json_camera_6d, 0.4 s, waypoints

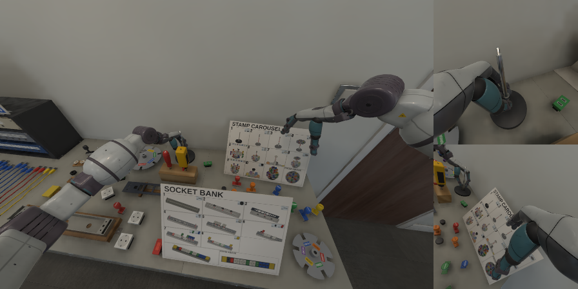R 328 -18 580, 0 75 66, -42 -60 68, 119, tips 21 -14 152, 30 130 154, 6 130 154. L -204 31 877, 42 71 56, -17 67 -72, 11, tips 21 -41 153, 34 -73 155, 8 -72 155. Base. Head 0 42. Camera 1460, 0 -74 -67
{"right": {"position": [0.328, -0.018, 0.580], "rotation": [-0.906, 0.279, -0.319, -0.424, -0.601, 0.677], "gripper": 0.119, "thumb": [0.021, -0.014, 0.152], "index": [0.030, 0.130, 0.154], "middle": [0.006, 0.130, 0.154]}, "left": {"position": [-0.204, 0.031, 0.877], "rotation": [0.891, -0.211, -0.402, -0.168, 0.669, -0.724], "gripper": 0.011, "thumb": [0.021, -0.041, 0.153], "index": [0.034, -0.073, 0.155], "middle": [0.008, -0.072, 0.155]}, "base": [0.000, 0.000, 0.000], "head": [0.000, 0.734]}

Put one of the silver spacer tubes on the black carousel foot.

{"right": {"position": [0.328, -0.019, 0.580], "rotation": [-0.906, 0.279, -0.317, -0.422, -0.601, 0.678], "gripper": 0.119, "thumb": [0.021, -0.013, 0.152], "index": [0.030, 0.130, 0.154], "middle": [0.006, 0.130, 0.154]}, "left": {"position": [-0.217, 0.021, 0.871], "rotation": [0.891, -0.212, -0.401, -0.168, 0.668, -0.725], "gripper": 0.016, "thumb": [0.021, -0.038, 0.153], "index": [0.034, -0.076, 0.155], "middle": [0.008, -0.076, 0.155]}, "base": [0.000, 0.000, 0.000], "head": [-0.001, 0.734]}
